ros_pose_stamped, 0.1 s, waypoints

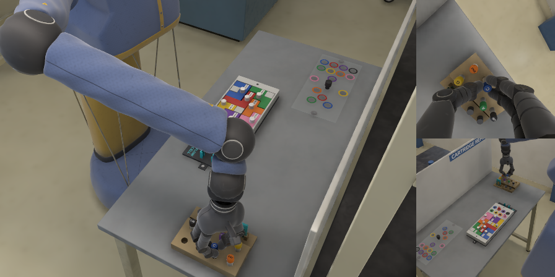R 872 -472 930, -4 -5 -100, -50 -86 6, 5, tips 0 -15 176, 15 9 177, -15 16 179. Base. Camera 1201 -902 1916, -43 52 -74, 76 65 1
pose: {position: {x: 0.8716, y: -0.4718, z: 0.9299}, orientation: {x: 0.965, y: -0.259, z: -0.011, w: 0.030}}
gripper: {position: 0.0049}
thumb: {thumb_x: 0.0000, thumb_y: -0.0151, thumb_z: 0.1763}
index: {index_x: 0.0152, index_y: 0.0091, index_z: 0.1774}
middle: {middle_x: -0.0152, middle_y: 0.0156, middle_z: 0.1789}
base: {forward: 0.0000, left: 0.0000, turn_left: 0.000}

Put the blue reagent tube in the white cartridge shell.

pose: {position: {x: 0.8706, y: -0.4705, z: 0.9622}, orientation: {x: 0.965, y: -0.259, z: -0.008, w: 0.033}}
gripper: {position: 0.0000}
thumb: {thumb_x: 0.0000, thumb_y: -0.0076, thumb_z: 0.1735}
index: {index_x: 0.0152, index_y: 0.0061, index_z: 0.1762}
middle: {middle_x: -0.0152, middle_y: 0.0057, middle_z: 0.1749}
base: {forward: -0.0001, left: 0.0007, turn_left: 0.000}
